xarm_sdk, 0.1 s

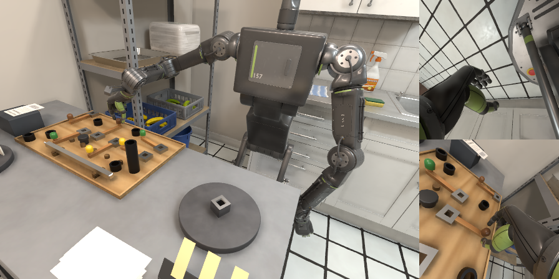R 335 -559 904, 0 -3 -100, -5 -100 3, 21, tips 14 22 124, 15 72 125, 7 45 65, -10 41 58, -22 40 52. L 44 282 462, -87 5 -50, -47 -40 79, 50, tips 15 -14 125, 21 -79 126, 4 -80 125, -12 -80 122, -28 -82 109. Base. Camera 904 159 1327, -77 -37 -51, -47 88 7
right.set_servo_cartesian([335.4, -558.5, 903.6, 178.1, -0.2, -3.1])
right.set_gripper_position(190)
right.move_thumb(14.4, 22.1, 124.0)
right.move_index(15.2, 71.9, 125.3)
right.move_middle(6.6, 45.3, 65.0)
right.move_ring(-9.9, 41.3, 57.5)
right.move_little(-21.9, 40.3, 52.1)
left.set_servo_cartesian([43.7, 281.5, 462.1, 122.1, 21.4, -80.1])
left.set_gripper_position(442)
left.move_thumb(15.0, -14.5, 124.6)
left.move_index(21.0, -79.2, 125.6)
left.move_middle(4.0, -79.6, 125.3)
left.move_ring(-12.4, -79.6, 121.7)
left.move_little(-27.6, -82.1, 109.5)
base.move(0.0, 0.0, 0.0)

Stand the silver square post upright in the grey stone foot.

right.set_servo_cartesian([334.5, -558.1, 914.3, 178.1, -0.2, -3.1])
right.set_gripper_position(200)
right.move_thumb(15.4, 21.1, 124.0)
right.move_index(15.3, 73.2, 125.3)
right.move_middle(6.6, 43.3, 73.0)
right.move_ring(-10.0, 40.5, 62.2)
right.move_little(-21.0, 39.3, 55.1)
left.set_servo_cartesian([43.5, 281.7, 462.0, 122.1, 21.3, -80.1])
left.set_gripper_position(440)
left.move_thumb(15.5, -13.9, 124.2)
left.move_index(21.0, -79.3, 125.6)
left.move_middle(4.1, -78.9, 125.4)
left.move_ring(-12.4, -79.5, 121.7)
left.move_little(-27.5, -82.0, 109.5)
base.move(-0.1, 0.1, 0.0)
